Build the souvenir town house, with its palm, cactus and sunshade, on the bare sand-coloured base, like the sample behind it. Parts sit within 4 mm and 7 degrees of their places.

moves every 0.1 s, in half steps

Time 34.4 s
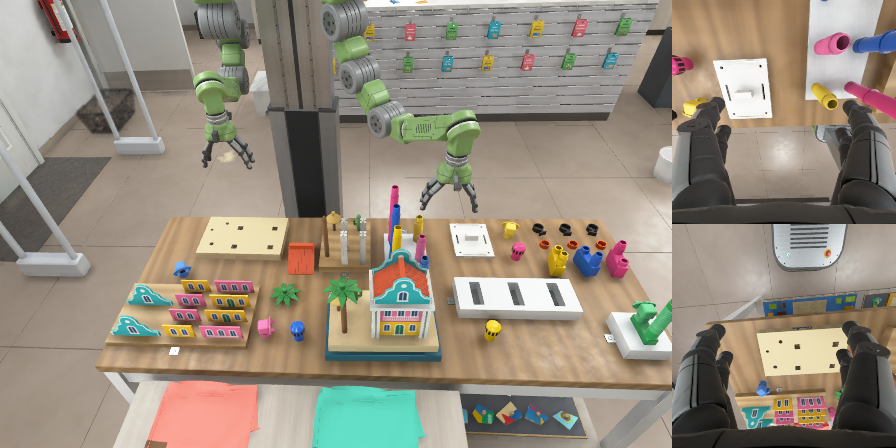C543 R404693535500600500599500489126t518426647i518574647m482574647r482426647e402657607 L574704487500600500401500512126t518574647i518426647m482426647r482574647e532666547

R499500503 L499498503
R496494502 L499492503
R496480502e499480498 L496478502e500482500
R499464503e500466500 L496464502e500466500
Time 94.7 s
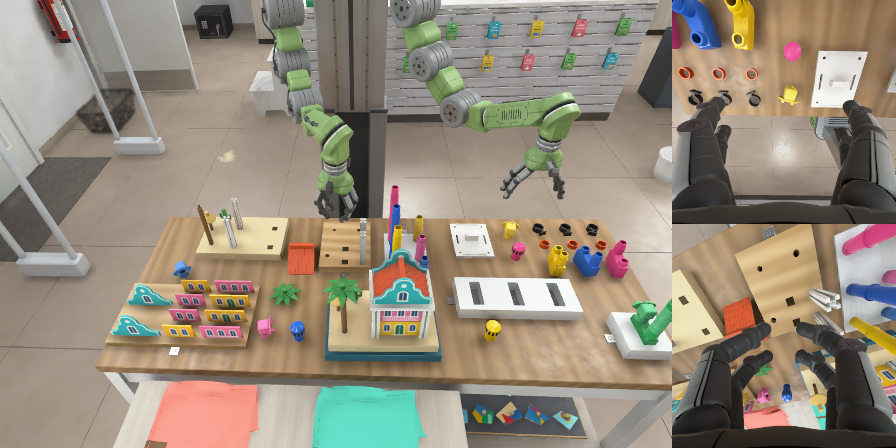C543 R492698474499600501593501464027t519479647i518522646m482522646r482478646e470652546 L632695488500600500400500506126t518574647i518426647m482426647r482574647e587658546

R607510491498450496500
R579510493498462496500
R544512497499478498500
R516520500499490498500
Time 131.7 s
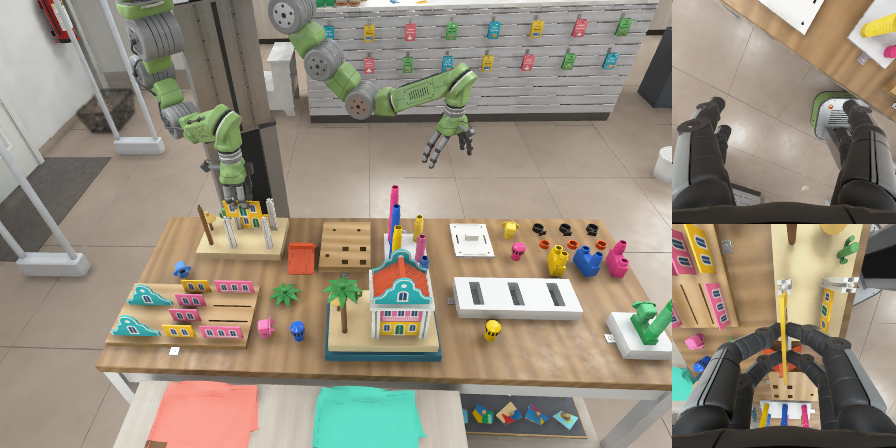C543 R423695482500600493507507600000t518493646i518508646m482508645r482494646e374657541 L581695537500600500410500456126t518574647i518426647m482426647r482574647e513658564

R498518501
R496516502
R496510502
hold
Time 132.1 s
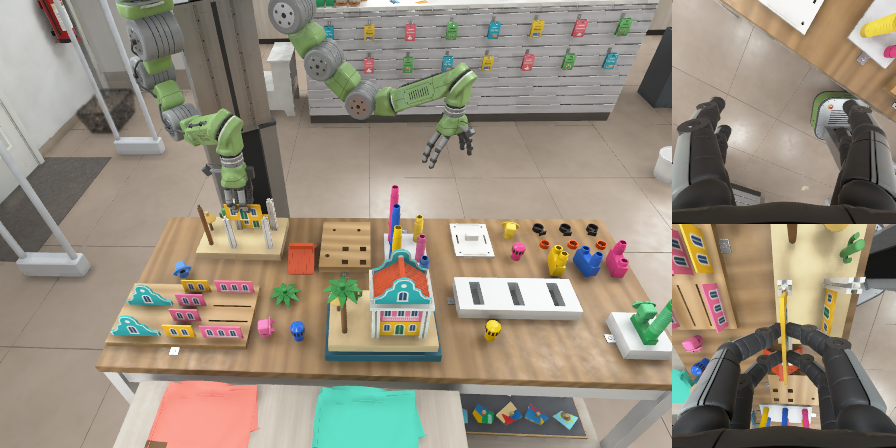C543 R423698482499600493507507599000t518493646i518508646m482508645r482494646e373659541 L581695537500600500410500456126t518574647i518426647m482426647r482574647e513658564

hold
hold
R498530501
R498564501
R497580499
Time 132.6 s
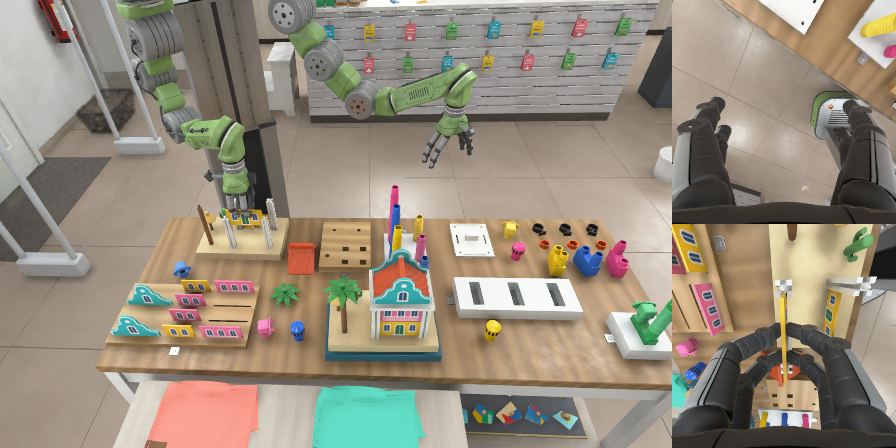C543 R423705482499600493507507599000t518493646i518508646m482508645r482494646e373663542 L581695537500600500410500456126t518574647i518426647m482426647r482574647e513658564

R496584500
R496576502
R498564501
R498548501
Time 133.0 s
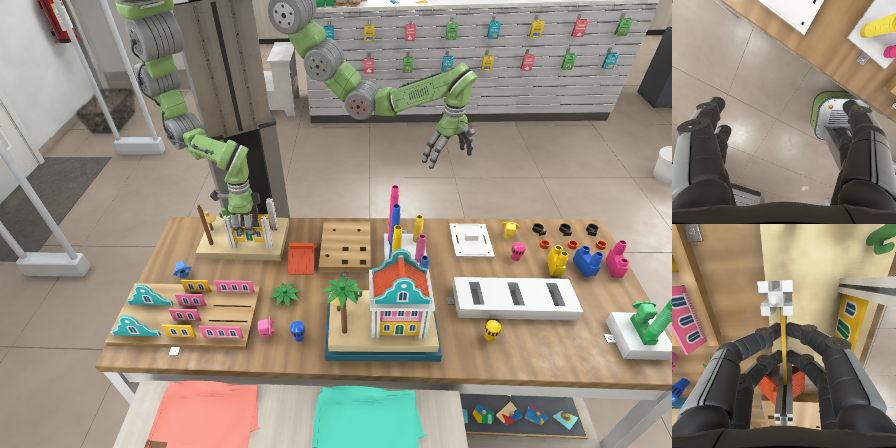C543 R423721482499600493507507599000t518493646i518508646m482508645r482494646e371668543 L581695537500600500410500456126t518574647i518426647m482426647r482574647e513658564

R496532502
R496514502
R496504502
hold
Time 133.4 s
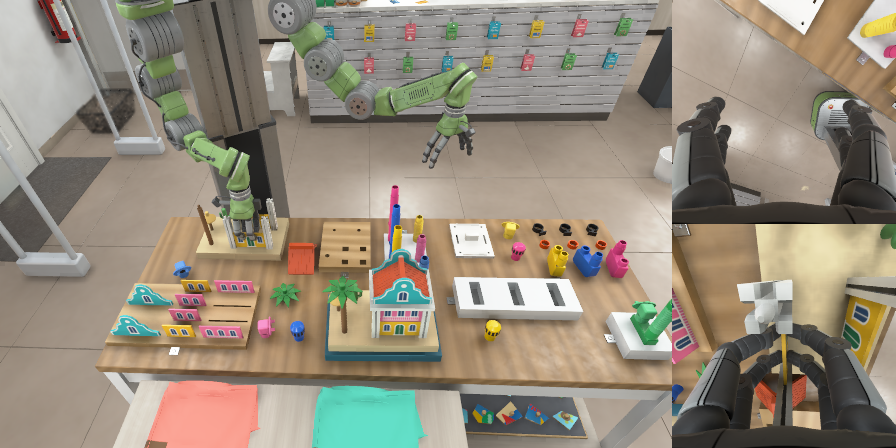C543 R423726482499600493507507599000t518493646i518508646m482508645r482494646e371669544 L581695537500600500410500456126t518574647i518426647m482426647r482574647e513658564

hold
Rt500507497i500488495m500488495r500512495
R498498501t500499500i500499500m500499500r500501500
Ri500501500m500501500r500499500
R498498501t500499500i500502500m500502500r500499500
Rt500499499i500502499m500502499r500499499
R498498501t500498499i500502499m500502499r500498499
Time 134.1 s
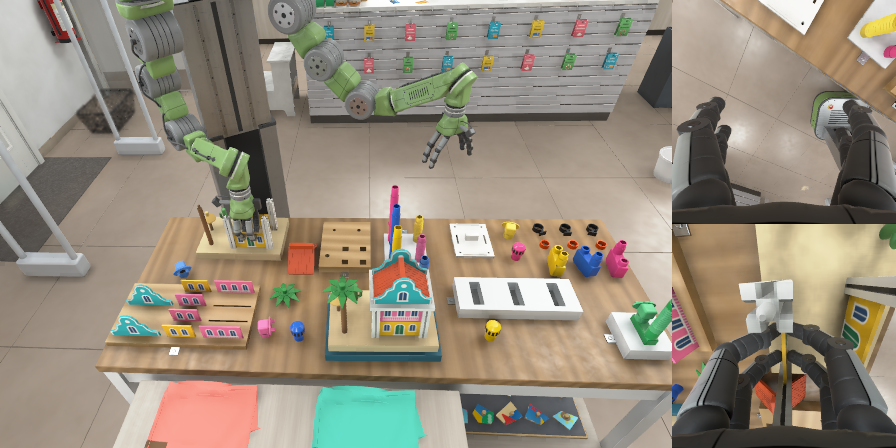C543 R423726482499600493507507599004t518491646i518510646m482511646r482491646e371669544 L581695537500600500410500456126t518574647i518426647m482426647r482574647e513658564

Rt500494500i500505500m500505500r500492499
R496498502t500494501r500493500
Ri500504501m500504501
Rr500498501
R498498501
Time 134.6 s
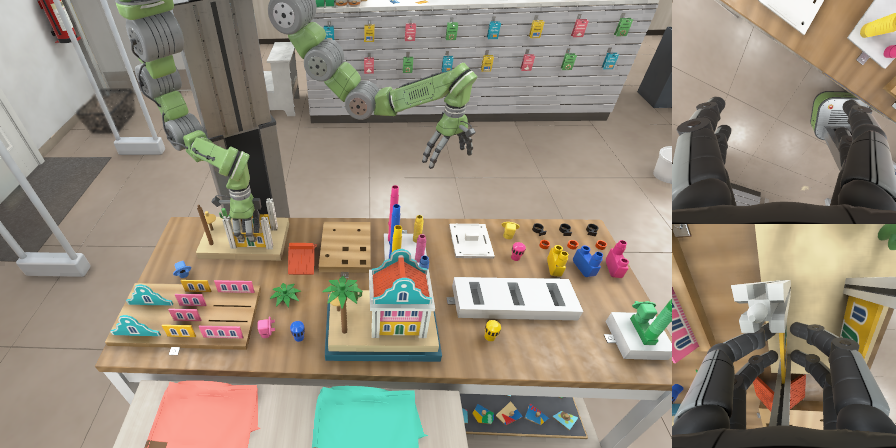C543 R423725482499600493507507599014t518485646i518515646m482515646r482484646e371669544 L581695537500600500410500456126t518574647i518426647m482426647r482574647e513658564

R498488501
R498476501i500501500
R497460499
R497450495
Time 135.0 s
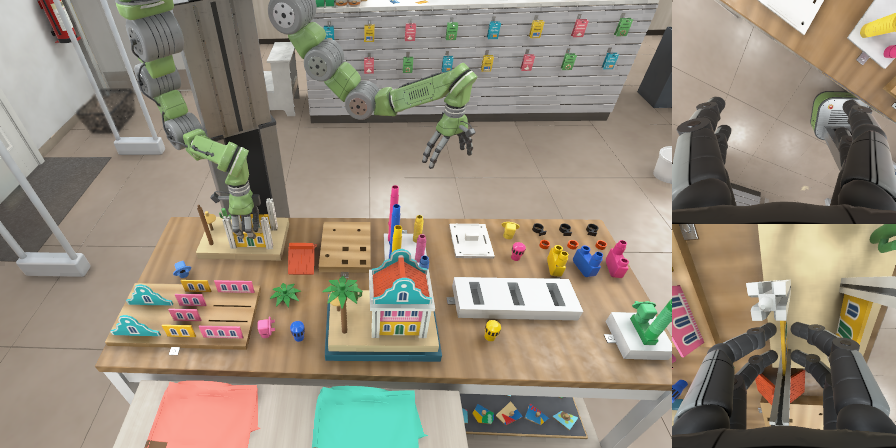C543 R423720482500600493507507599015t518485646i518516646m482516646r482484647e371668544 L581695537500600500410500456126t518574647i518426647m482426647r482574647e513658564

R490454457
R480466413497500499500
R461482391
R440496391496498502500
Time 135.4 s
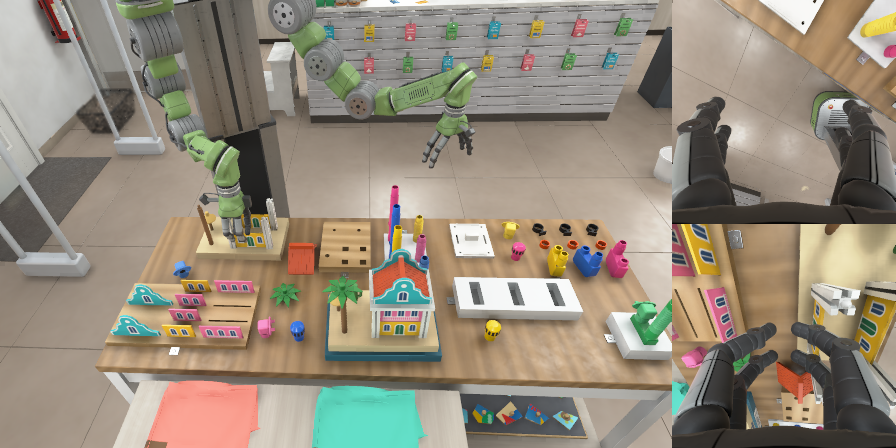C543 R419713467500600492507508599015t518485646i518516646m482516646r482484647e377666535 L581695537500600500410500456126t518574647i518426647m482426647r482574647e513658564

R419510406494498501500
R402524421494498501500
R396532431
R404536437
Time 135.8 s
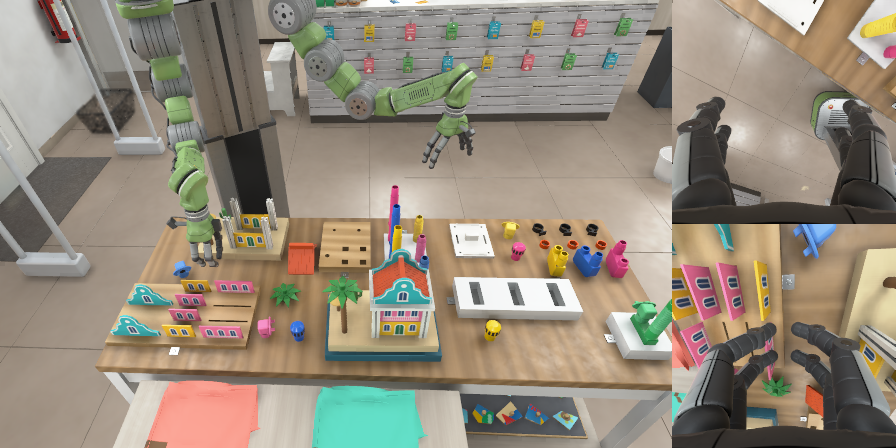C543 R402716450500599490506510599016t518485646i518516646m482516646r482484647e378666528 L581695536500600500410500456126t518574647i518426647m482426647r482574647e513658564

R428534453496500502500
R457530471
R480532488
R495538498
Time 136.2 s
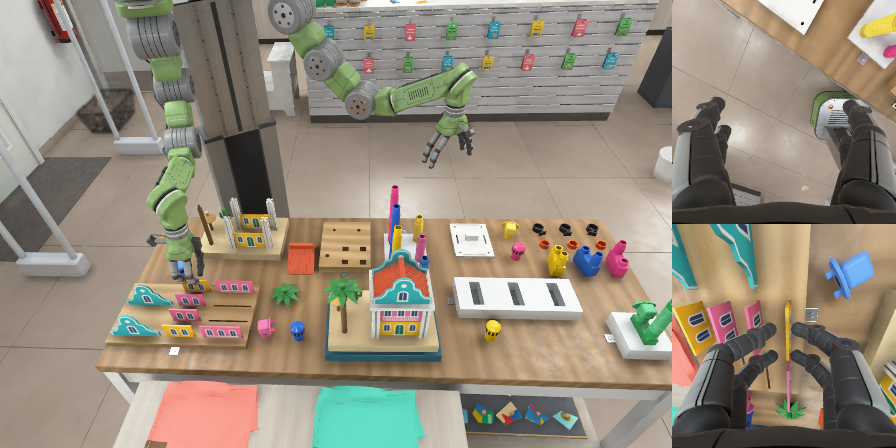C543 R389724440499599489505511599016t518485646i518516646m482516646r482484647e377668523 L581695537500600500410500456126t518574647i518426647m482426647r482574647e513658564

R499534503
R498524501
R498514501
R498506501499500498500
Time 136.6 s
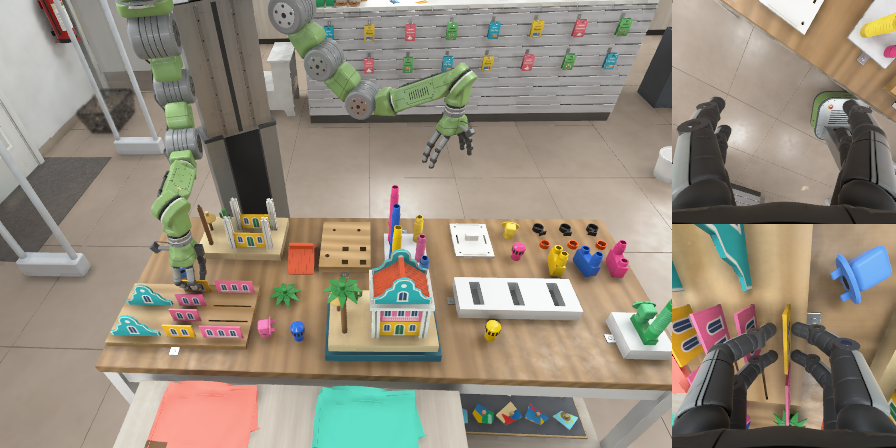C543 R389730440499599488505512599016t518485646i518516646m482516646r482484647e377669524 L581695537500600500410500456126t518574647i518426647m482426647r482574647e513658564

hold
hold
R498502505500498500500t500502500i500498500m500499500r500502500
R499504507t500505500i500495500m500496500r500505500
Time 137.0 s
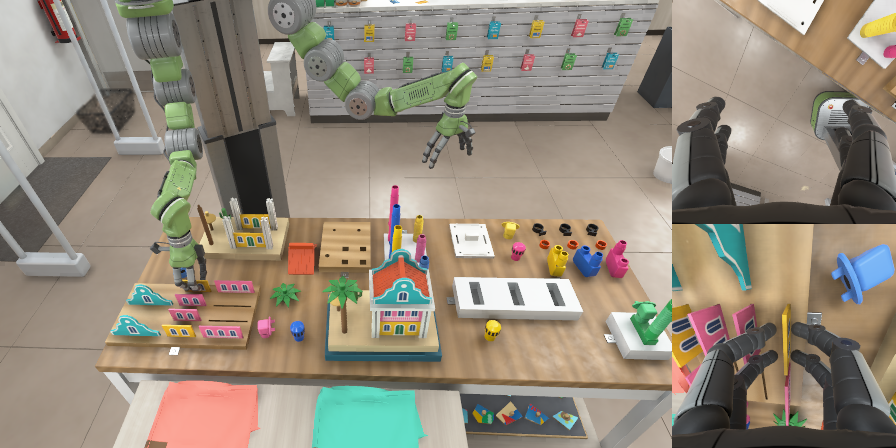C543 R389731440500599488505512599015t518485646i518516646m482516646r482484647e376669524 L581695537500600500410500456126t518574647i518426647m482426647r482574647e513658564

R498504505r500505500
R498502501t500505500i500495500m500496500r500505500
Rt500505500i500495500m500496500r500505500
Ri500495500m500496500r500505500
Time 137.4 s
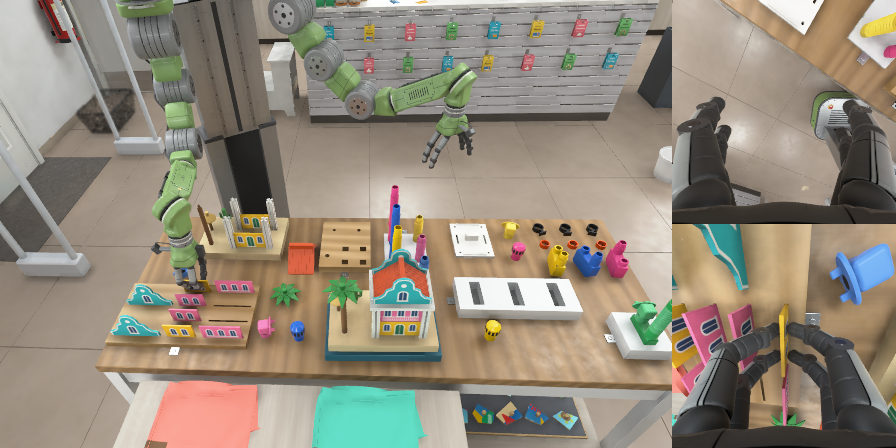C543 R389732441500599488504512599003t518491646i518510647m482511646r482490647e376669525 L581695537500600500410500456126t518574647i518426647m482426647r482574647e513658564

Rt500505500i500495500m500496500r500505500
Rt500499500i500500499m500496500r500501500
R498498501t500506497i500490496m500492497r500509496
R498490501t500512493i500481490m500483491r500518490
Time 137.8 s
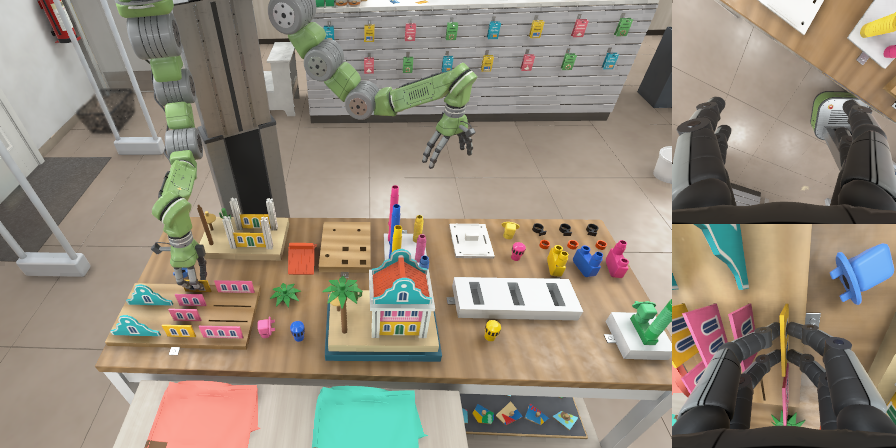C543 R389731441500599488504512599001t518492647i518509647m482509647r482492647e376669525 L581695537500600500410500456126t518574647i518426647m482426647r482574647e513658564

R498480501t500518490i500475486m500477486r500525485
R496468502t500517491i500476487m500478487r500524486
R499454503500502500500
R512420509500514500500t500516492m500479488r500523487
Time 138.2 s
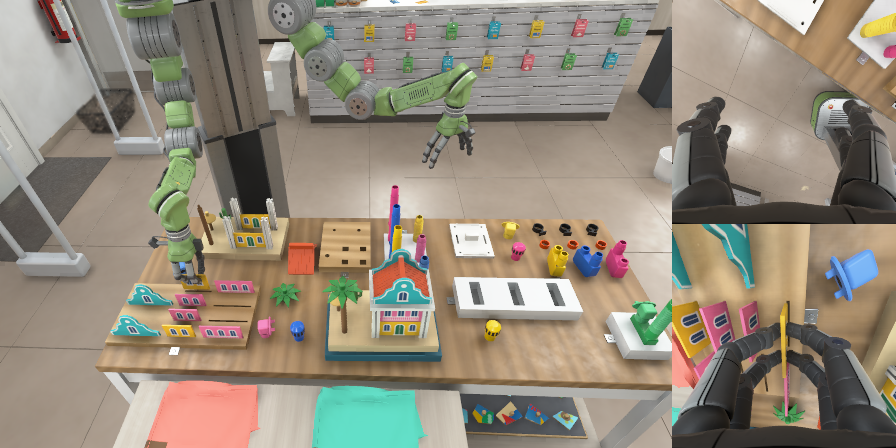C543 R389725441499599488505512599000t518494646i518508646m482508646r482493646e376668525 L581695537500600500410500456126t518574647i518426647m482426647r482574647e513658564

R529392520502532499500
R551400538504556495500
R569420551506578494500
R578436562506588494500
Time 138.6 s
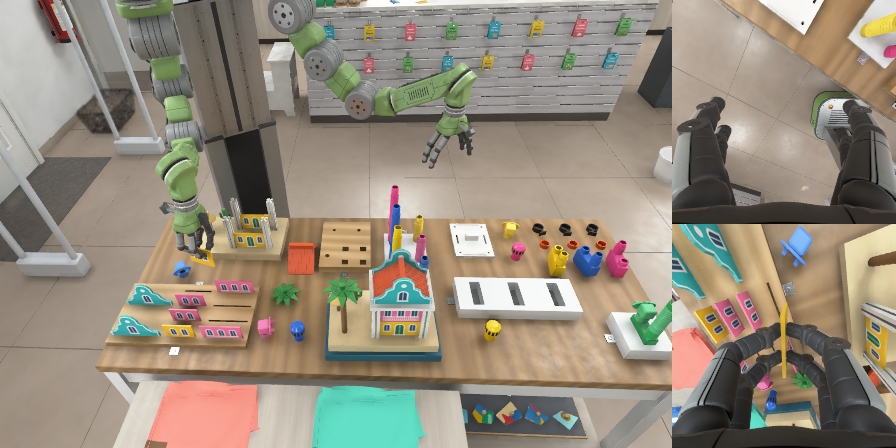C543 R397706447498599489536511593000t518494646i518508646m482508646r482493646e379663525 L581695537500600500410500456126t518574647i518426647m482426647r482574647e513658564

R575446571506590494500e514472513 Le502502499
R564454584507588496500e505458527 Le502504499
R548458597505584497500e493454541 Le502504499
R520468608504578498500e474460557
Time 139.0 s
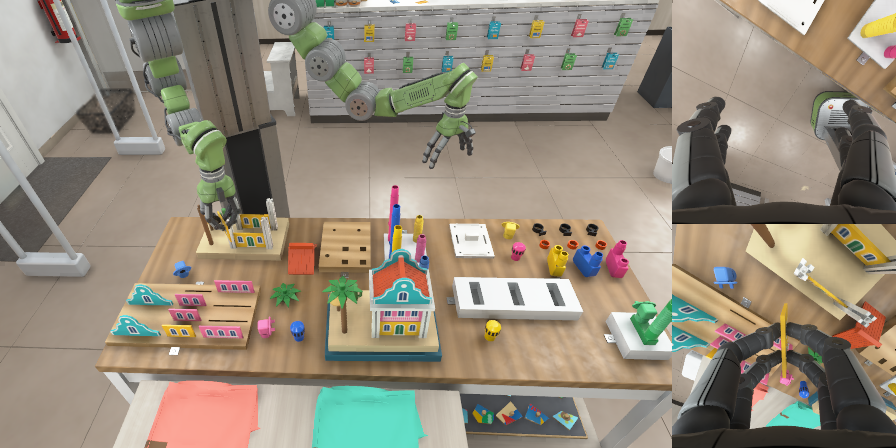C543 R413694463495600495586507551000t518494646i518508646m482508645r482493646e379656532 L581695537500600500410500456126t518574647i518426647m482426647r482574647e514659564

R492482614504570500500e458468569 Le500496500
R472494611504560500500e448486572
R463504600503548501500e447500566
R472510565503530501500e462502543
